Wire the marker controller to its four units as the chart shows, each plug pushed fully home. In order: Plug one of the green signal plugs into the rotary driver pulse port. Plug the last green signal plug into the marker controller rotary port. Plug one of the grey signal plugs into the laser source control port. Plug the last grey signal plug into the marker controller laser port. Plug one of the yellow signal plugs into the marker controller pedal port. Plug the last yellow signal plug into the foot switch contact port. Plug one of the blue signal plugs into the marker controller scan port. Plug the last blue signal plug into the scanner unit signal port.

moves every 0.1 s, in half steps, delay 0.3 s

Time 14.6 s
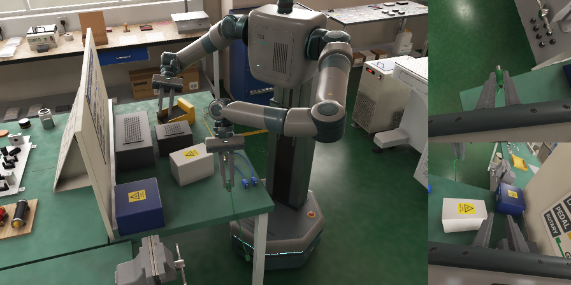C535 R443676557495554416404474489029e442674692 L506700473505590457401500489016e580634468

Re471426509
Re473430506
Re476436503
Re482448500
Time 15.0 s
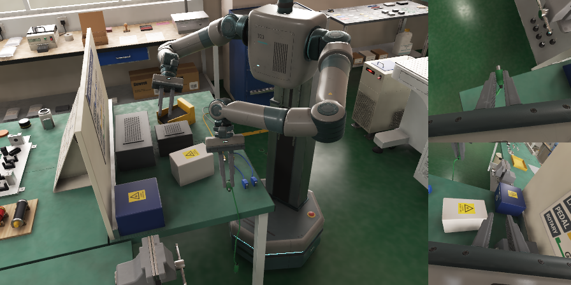C535 R443676557495554416404474489029e436659696 L506700473505590457401500489016e580634468

hold
hold
hold
hold
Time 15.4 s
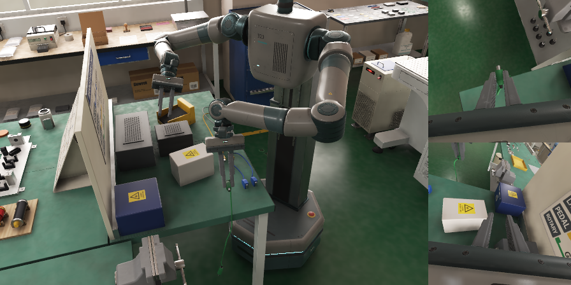C535 R443676557495553416404474489029e432648698 L506700473505590457401500489016e580634468

hold
hold
hold
hold
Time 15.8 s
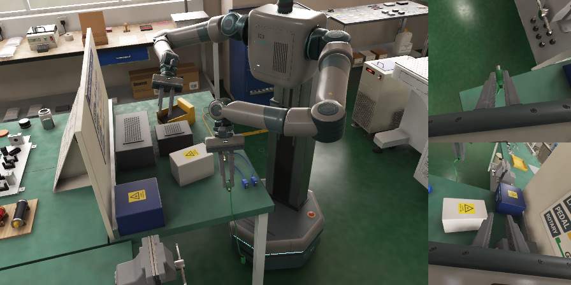C535 R443676557495553416404474489029e431646698 L506700473505590457401500489016e580634468

hold
hold
hold
hold
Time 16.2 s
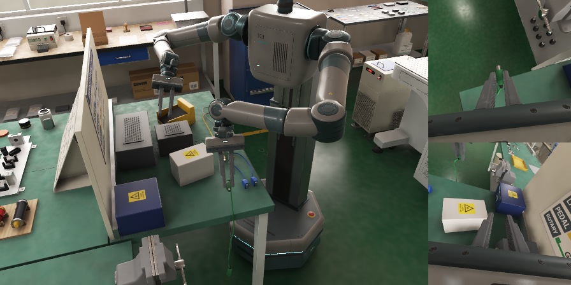C535 R443676557495553416404474489029e431646698 L506700473505590457401500489016e580634468

hold
hold
hold
hold
